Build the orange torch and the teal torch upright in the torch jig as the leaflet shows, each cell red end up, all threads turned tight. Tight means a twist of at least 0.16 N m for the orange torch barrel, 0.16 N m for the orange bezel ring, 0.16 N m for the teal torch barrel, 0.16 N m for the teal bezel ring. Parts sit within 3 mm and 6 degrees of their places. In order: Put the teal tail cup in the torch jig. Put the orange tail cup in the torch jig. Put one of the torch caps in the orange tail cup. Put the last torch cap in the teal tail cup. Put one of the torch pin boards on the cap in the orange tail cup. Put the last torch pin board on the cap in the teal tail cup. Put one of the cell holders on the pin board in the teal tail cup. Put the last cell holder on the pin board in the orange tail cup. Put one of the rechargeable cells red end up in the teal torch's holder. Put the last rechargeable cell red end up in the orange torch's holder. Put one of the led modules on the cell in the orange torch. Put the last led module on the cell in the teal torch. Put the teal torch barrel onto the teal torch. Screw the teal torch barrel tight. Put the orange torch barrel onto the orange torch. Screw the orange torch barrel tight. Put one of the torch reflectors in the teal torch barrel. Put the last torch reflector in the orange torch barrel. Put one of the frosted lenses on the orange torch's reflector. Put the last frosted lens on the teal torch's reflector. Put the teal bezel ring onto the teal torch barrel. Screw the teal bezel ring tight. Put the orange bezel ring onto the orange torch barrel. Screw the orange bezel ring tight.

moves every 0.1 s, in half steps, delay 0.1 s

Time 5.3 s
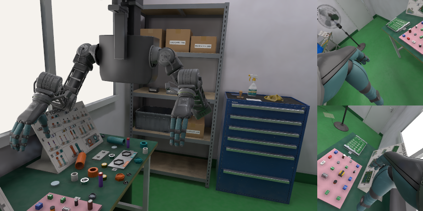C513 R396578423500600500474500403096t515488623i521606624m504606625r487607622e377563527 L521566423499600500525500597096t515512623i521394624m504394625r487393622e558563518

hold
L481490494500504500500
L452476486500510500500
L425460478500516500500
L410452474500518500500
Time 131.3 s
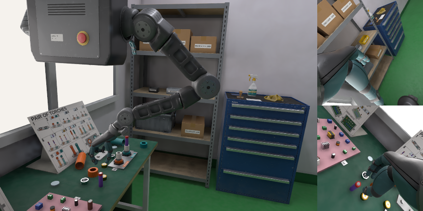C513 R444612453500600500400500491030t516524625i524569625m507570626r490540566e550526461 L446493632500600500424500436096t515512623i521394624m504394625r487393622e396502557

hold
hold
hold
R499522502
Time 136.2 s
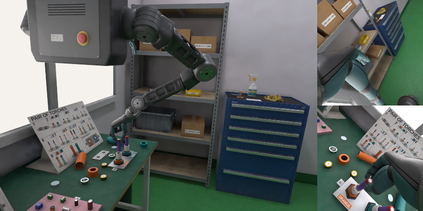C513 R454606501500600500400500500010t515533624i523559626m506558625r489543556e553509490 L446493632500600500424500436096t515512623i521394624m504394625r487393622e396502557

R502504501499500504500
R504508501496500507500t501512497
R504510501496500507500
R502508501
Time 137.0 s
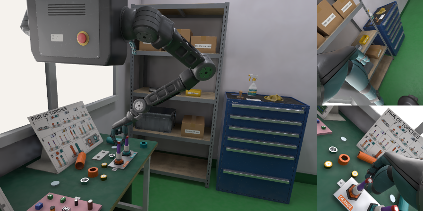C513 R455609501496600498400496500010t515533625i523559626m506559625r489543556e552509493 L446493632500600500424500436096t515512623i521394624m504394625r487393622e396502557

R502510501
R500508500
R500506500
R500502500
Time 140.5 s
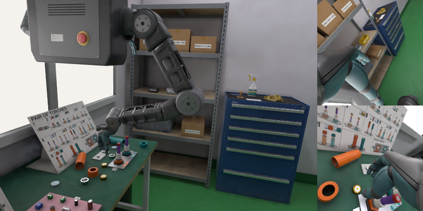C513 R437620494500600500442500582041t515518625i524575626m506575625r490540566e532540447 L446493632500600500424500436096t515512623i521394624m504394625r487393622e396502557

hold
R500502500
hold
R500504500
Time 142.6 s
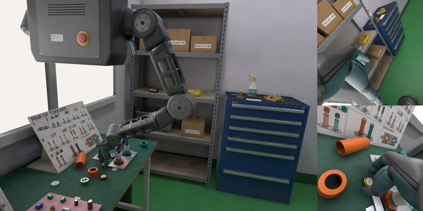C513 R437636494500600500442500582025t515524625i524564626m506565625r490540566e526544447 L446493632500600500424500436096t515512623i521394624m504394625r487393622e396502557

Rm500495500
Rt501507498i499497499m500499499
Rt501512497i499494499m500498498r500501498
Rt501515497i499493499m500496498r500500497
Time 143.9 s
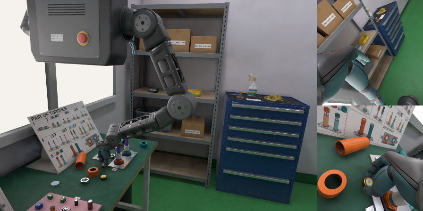C513 R437636494500600500442500582023t515525625i524562626m507563625r490541559e526544447 L446493632500600500424500436096t515512623i521394624m504394625r487393622e396502557

R500466500
R502434501
R508408502500494500500e545476511
R513400506500484500500t501510498i499494498r500501499e557468527
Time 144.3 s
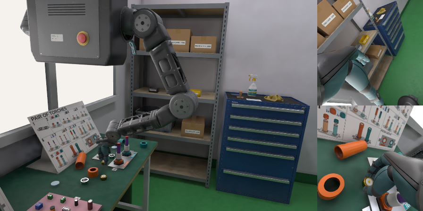C513 R437627494500600500442500581023t515525625i524563626m507563625r490542557e532541448 L446493632500600500424500436096t515512623i521394624m504394625r487393622e396502557

R531402515501464498500t501511497m499496498e574450553
R548414522501444498500t501512497i499493498m499495498r500501499
R559430527498432499500e586418583
R561446528498430499500e572418575
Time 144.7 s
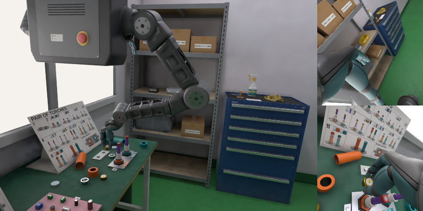C513 R444608497501600501421500561022t515526624i524563626m506563625r490543556e548528461 L446493632500600500424500435096t515512623i521394624m504394625r487393622e396502557

R550470523498440501500e546436557
R537494517499456502500
R520506510499476502500
R507504506500490500500
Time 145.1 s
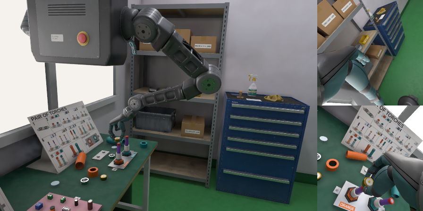C513 R454603501500600500404500527022t515526624i524563626m506563625r490543556e555518470 L446493632500600500424500436096t515512623i521394624m504394625r487393622e396502557

R499502502
hold
hold
R502502501493500502500
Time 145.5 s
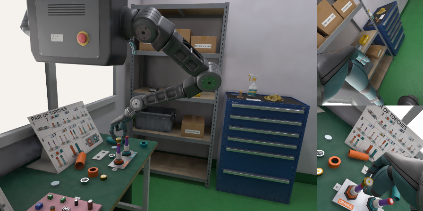C513 R454604501500600500403500525022t515526624i524563626m506563625r490543556e555518471 L446493632500600500424500436096t515512623i521394624m504394625r487393622e396502557

R502506501486500504500
R501508502487500502500
R500510500493500502500
R500510500
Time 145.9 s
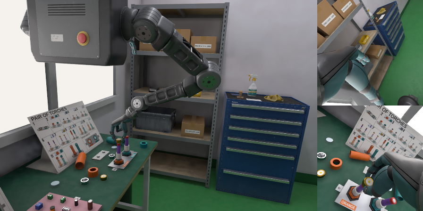C513 R454605501499600493403500525022t515526624i524563626m506563625r490543556e554517474 L446493632500600500424500436096t515512623i521394624m504394625r487393622e396502557

R500510500
R500510500
R498510499
R500508500
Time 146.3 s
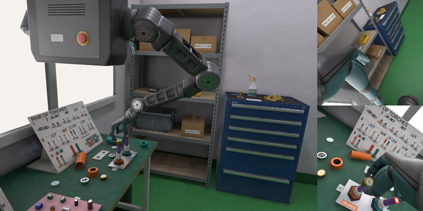C513 R454607501498600493403500525022t515526624i524563626m506563625r490543556e554517475 L446493632500600500424500436096t515512623i521394624m504394625r487393622e396502557

hold
hold
hold
Rt500507499i499495499m500498500
Rt500501500i500499500m500499500
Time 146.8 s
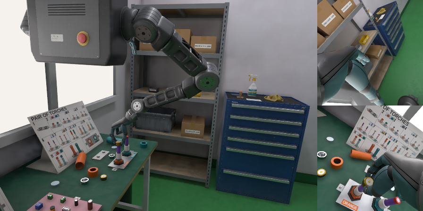C513 R454608501498600493403500525022t515526624i524563626m506563625r490543556e554518475 L446493632500600500424500436096t515512623i521394624m504394625r487393622e396502557

Rt500498500i500502500m500502500
Rt500497500i500504500m500504500
Rt500493500i500511500m500509500r500499501
Rt500493500i500511500m500509500r500499505
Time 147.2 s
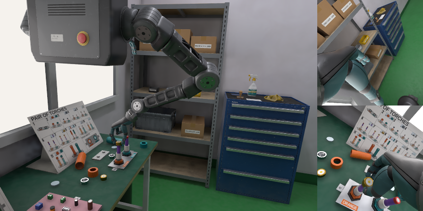C513 R454608501498600493403500525028t515523625i524566626m506566625r490543556e554518475 L446493632500600500424500436096t515512623i521394624m504394625r487393622e396502557

Rt500496500r500497507
Rr500498507
Rt501501500i500500499r500499505
hold
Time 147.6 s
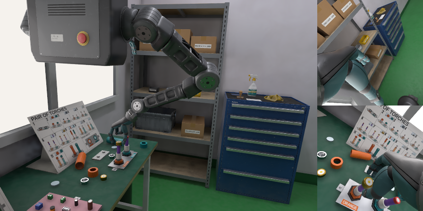C513 R454608501498600493403500525042t515518625i524575626m506574625r490540564e554518475 L446493632500600500424500436096t515512623i521394624m504394625r487393622e396502557

hold
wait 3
R499494496500496500500
R495478482502490501500r500500501
R488478461502480499500
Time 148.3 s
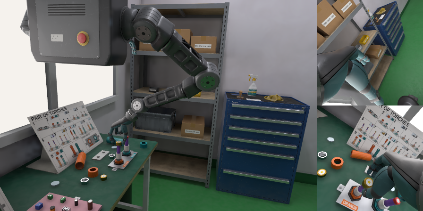C513 R454606500498600493402500522041t515519625i524575625m506574625r490541566e554517475 L446493632500600500424500436096t515512623i521394624m504394625r487393622e396502557

R480506432504464499500
R471534414504452499500
R469546406504448499500
R470546404506446502500
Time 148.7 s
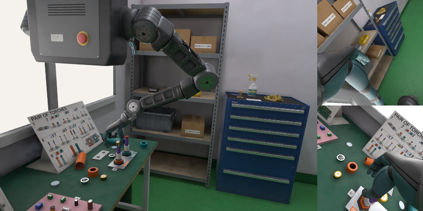C513 R449611484500600496400500492041t515519625i524575625m506574625r490541566e551520478 L446493632500600500424500436096t515512623i521394624m504394625r487393622e396502557

R471546404506446502500
R474546416504454499500
R482546441502468499500
R491540466502482501500
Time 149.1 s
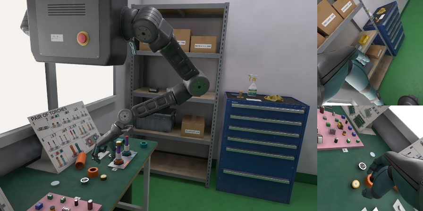C513 R444620467501600500408501461041t515519625i524575625m506574625r490541566e542527483 L446493632500600500424500436096t515512623i521394624m504394625r487393622e396502557

R498524487500492500500
hold
hold
hold
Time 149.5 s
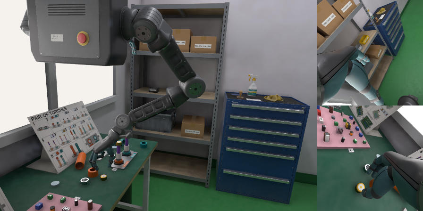C513 R443623466501600500410501457041t515519625i524575625m506574625r490541566e540528484 L446493632500600500424500436096t515512623i521394624m504394625r487393622e396502557

R499520502
R499542502
R499548502
R500542500
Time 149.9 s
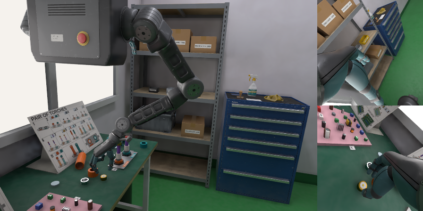C513 R443630466501600500410501457041t515519625i524575625m506574625r490541566e537530485 L446493632500600500424500436096t515512623i521394624m504394625r487393622e396502557

R500538500
R501534498
R500520500
hold
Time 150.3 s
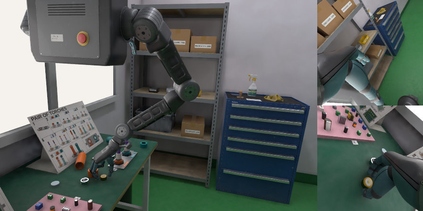C513 R443636466501600500410501457041t515519625i524575625m506574625r490541566e534532486 L446493632500600500424500436096t515512623i521394624m504394625r487393622e396502557

hold
Rt500506500i500496501m500495500
hold
Rt500506500i500496500m500495500
Rt500505500i500494500m500495500
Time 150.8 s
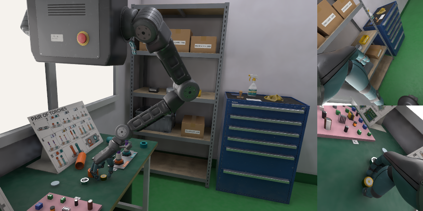C513 R443636466501600500410501457032t515524625i524571626m506570625r490541566e534532486 L446493632500600500424500436096t515512623i521394624m504394625r487393622e396502557

Rt500505500i500494500m500495500
Rt499500500i500495500m500495500
Ri500494500m501495500
Rt500504499i500498499m500499499
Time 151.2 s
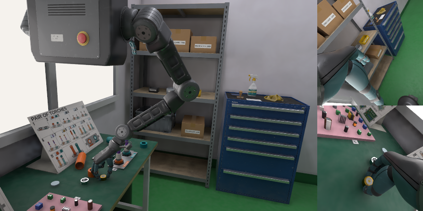C513 R443636466501600500410501457025t515526625i524566626m506565626r490541566e534532486 L446493632500600500424500436096t515512623i521394624m504394625r487393622e396502557

Rt501511498i500497499m500499499r500500498
Rt502516496i499497498m500497498r500500497
Ri499495498
Rt501512497i499493498m500494498r500500497
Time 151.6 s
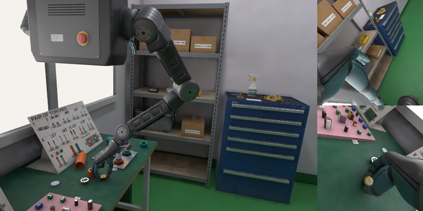C513 R443636466501600500410501457022t515528624i524565626m506565625r490541565e534532486 L446493632500600500424500436096t515512623i521394624m504394625r487393622e396502557

Rr500500497
hold
Rr500500497
hold
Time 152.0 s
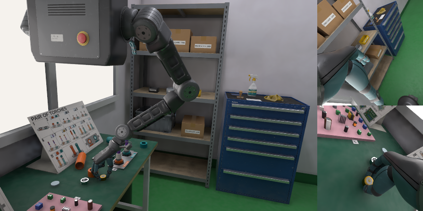C513 R443636466501600500410501457022t515528624i524565625m506565625r490541561e534532486 L446493632500600500424500436096t515512623i521394624m504394625r487393622e396502557

Rr500501497
hold
R499494502
R503468511r500501498
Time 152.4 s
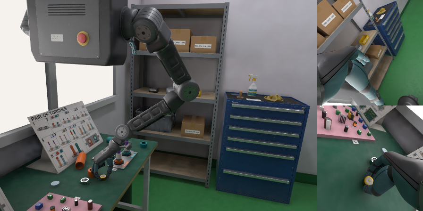C513 R443636466501600500410501457022t515528624i524565625m506565625r490542558e534532486 L446493632500600500424500436096t515512623i521394624m504394625r487393622e396502557

R507442525
R514424546500502500500e536454527
R516418559500504500500e538444534
R517414565500504500500
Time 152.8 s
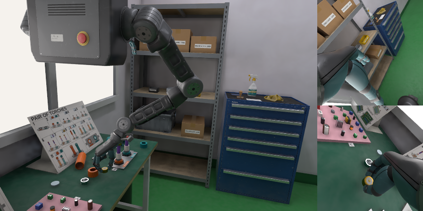C513 R445624472500600500409500458022t515528624i524565625m506565625r490542556e541524490 L446493632500600500424500436096t515512623i521394624m504394625r487393622e396502557

R518414566
R518416566500504500500
R519418570500504500500
R521432577500506500500
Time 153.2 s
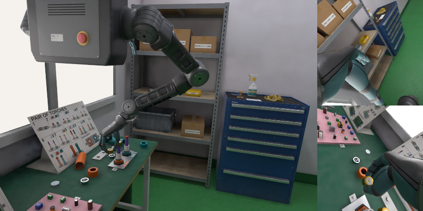C513 R448609484500600501408501460022t515528624i524565625m506565625r490542556e546514495 L446493632500600500424500436096t515512623i521394624m504394625r487393622e396502557

R524450588500506500500
R526478597500508500500t502512497r500501500
R529502602500510500500
R531520603500512500500
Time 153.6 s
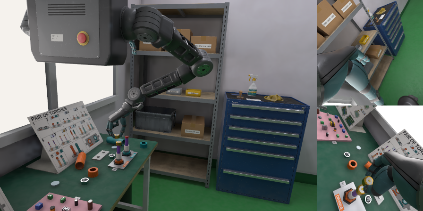C513 R454598505500600501406501465022t516528624i524565625m506565625r490543556e550503500 L446493632500600500424500436096t515512623i521394624m504394625r487393622e396502557

R530526598500512500500
R526522583500510500500
R519518564500506500500e489506509
R512510537500504500500e493500508
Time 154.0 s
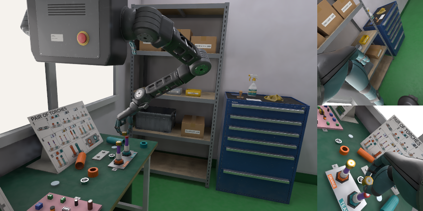C513 R460603523500600500404500473022t516528624i524565625m506565625r490543556e548504502 L446493632500600500424500436096t515512623i521394624m504394625r487393622e396502557

hold
hold
hold
hold
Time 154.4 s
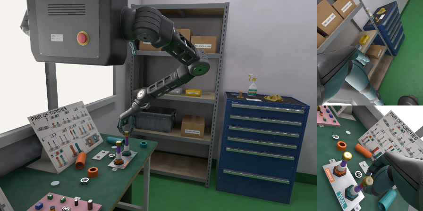C513 R461604526500600500404500474022t516528624i524565625m506565625r490543556e548504502 L446493632500600500424500436096t515512623i521394624m504394625r487393622e396502557

R502504501
R504506499
R504510499
R502510501
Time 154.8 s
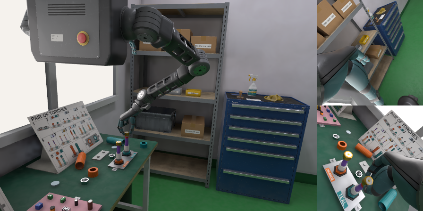C513 R461605526500600500404500474022t516528624i524565625m506565625r490543556e548504502 L446493632500600500424500436096t515512623i521394624m504394625r487393622e396502557

R500512500
R500512500
R500512500
R500510500
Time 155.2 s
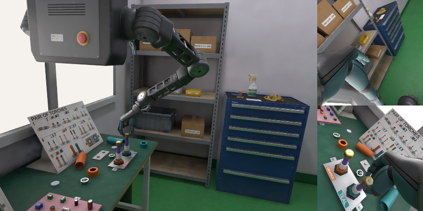C513 R461607526500600500404500474022t516528624i524565625m506565625r490543556e547506502 L446493632500600500424500436096t515512623i521394624m504394625r487393622e396502557

R500506500
hold
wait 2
Rt501509498i499495499m500495498
Rt500503500i500498500m500498500
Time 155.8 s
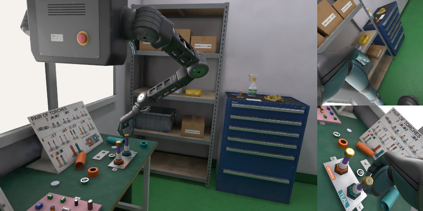C513 R461608526500600500404500474022t516528624i524565625m506565625r490543556e546507502 L446493632500600500424500436096t515512623i521394624m504394625r487393622e396502557

Rt500499500i500501500m500501500
Rt500497500i500503500m500503500
Rt500495500i500505500m500505500
Rt500483499i500517499m500517499r500498504
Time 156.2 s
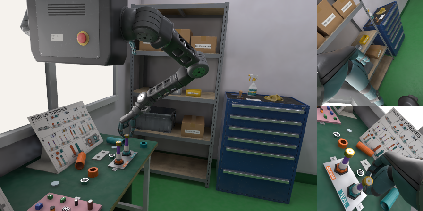C513 R461608526500600500404500474026t516526625i524567626m506567625r490543556e546507502 L446493632500600500424500436096t515512623i521394624m504394625r487393622e396502557

Rt500485500i500515500m500515500r500497506
Rt499490500i499510500r500497507
Rr500499505
Rr500500504
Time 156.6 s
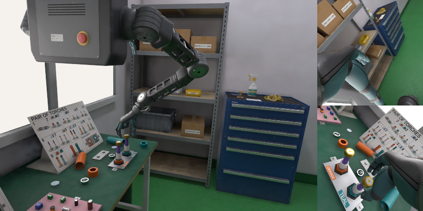C513 R461608526500600500404500474056t516511625i524583625m507582625r490540562e546507502 L446493632500600500424500436096t515512623i521394624m504394625r487393622e396502557

hold
hold
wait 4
R499496502
R496472505500508500500
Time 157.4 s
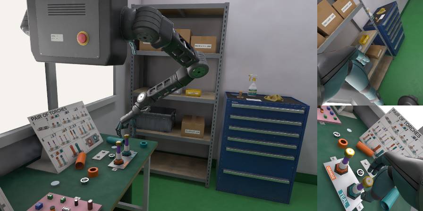C513 R461608526500600500404500474057t515511625i524583626m507583625r490540566e546507502 L446493632500600500424500436096t515512623i521394624m504394625r487393622e396502557

R492448514500520500500
R483460529500542500500
R472490538500562500500e503510490
R467512542500570500500e496544472
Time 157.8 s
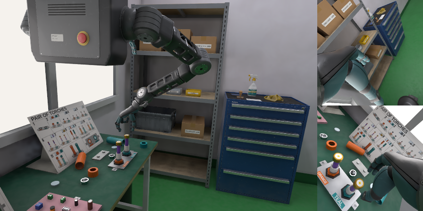C513 R458601532501600500400501501057t515511625i524583626m507583625r490540566e549504501 L446493632500600500424500436096t515512623i521394624m504394625r487393622e396502557

R471518544499570502500e491564458
R472522546500572500500
R469524549502576501500
R467524551502580501500
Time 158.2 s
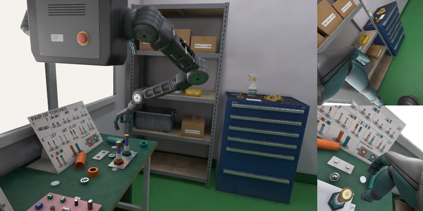C513 R452605540501600499410501543057t515511625i524583626m507583625r490540566e547514495 L446493632500600500424500436096t515512623i521394624m504394625r487393622e396502557

R469524551502580501500
R470524552502580499500
R469524551502580499500e409580463
R467524551501582498500e398568477
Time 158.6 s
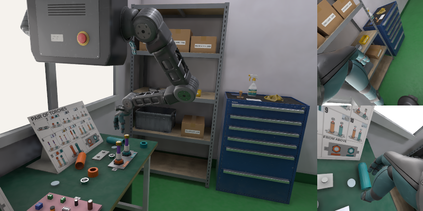C513 R446610550500600499447501585057t515511625i524583626m507583625r490540566e534533484 L446493632500600500424500436096t515512623i521394624m504394625r487393622e396502557

R468524553501580498500e389558489
R467524551502580499500e380548497
R467524549502580499500e373534507
R471530542500570500500
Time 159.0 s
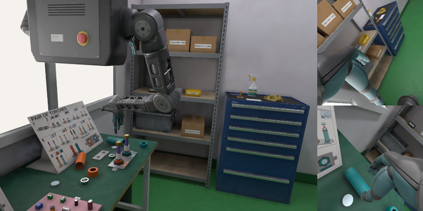C513 R439614561500600499501501600057t515511625i524583626m507583625r490540566e513545481 L446493632500600500424500436096t515512623i521394624m504394625r487393622e396502557

R478538533500552500500
R489534518501532498500
hold
R500504500
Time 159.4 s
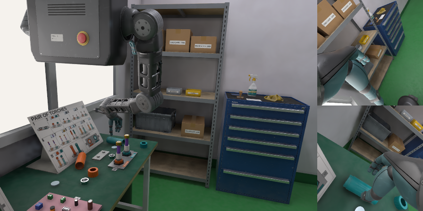C513 R435621567499600500533500594057t515511625i524583626m507583625r490540566e492547484 L446493632500600500424500436096t515512623i521394624m504394625r487393622e396502557

hold
hold
R500514500
R500536500
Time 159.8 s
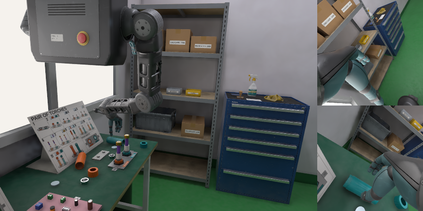C513 R435622567500600500533500594057t515511625i524583626m507583625r490540566e492547484 L446493632500600500424500436096t515512623i521394624m504394625r487393622e396502557

R500548500
R500546500
R500542500
R500538500e489494516
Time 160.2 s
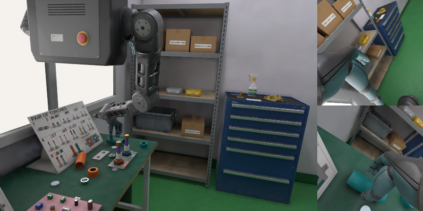C513 R435630567500600500533500594057t515511625i524583626m507583625r490540566e489547485 L446493632500600500424500436096t515512623i521394624m504394625r487393622e396502557

R501526498e496494515
R502510501e499496510
hold
hold
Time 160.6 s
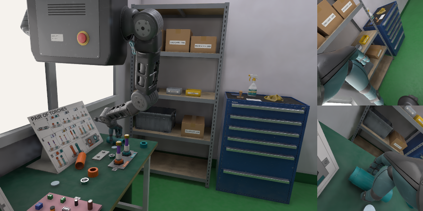C513 R435634567500600500533500594057t515511625i524583626m507583625r490540566e487546487 L446493632500600500424500436096t515512623i521394624m504394625r487393622e396502557

Ri500499500m500499500
Rt500504500i500495500m500495500
hold
Rt500504500i500495500m500495500e506498508
Rt500504500i500495500m500495500
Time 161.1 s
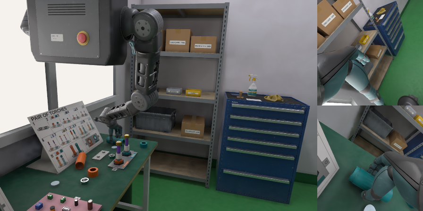C513 R435634567500600500533500594050t515514625i524578626m506579625r490540566e487546487 L446493632500600500424500436096t515512623i521394624m504394625r487393622e396502557

Rt500504500i500495500m500495500
Rt500504500i500494500m500495500
Rt500505500i500494500m500495500
Rt500500499i500494500m500495500
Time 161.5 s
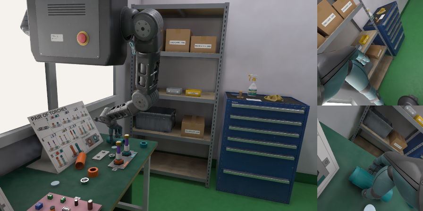C513 R435634567500600500533500594040t515517625i524572626m506573625r490540566e488546488 L446493632500600500424500436096t515512623i521394624m504394625r487393622e396502557

Rt500506499i500497499m500498499
Rt501517497i499493498m500494498r500500498
Rt502527494i499490497m499491496r500500497
Rt503528493i499488497m499489496
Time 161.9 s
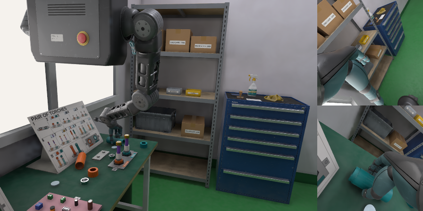C513 R435634567500600500533500594038t515518624i524571625m507571625r490540565e488546488 L446493632500600500424500436096t515512623i521394624m504394625r487393622e396502557

Rt503528493i499486497m499487496r500500497
Rr500500497
hold
Rr500501497
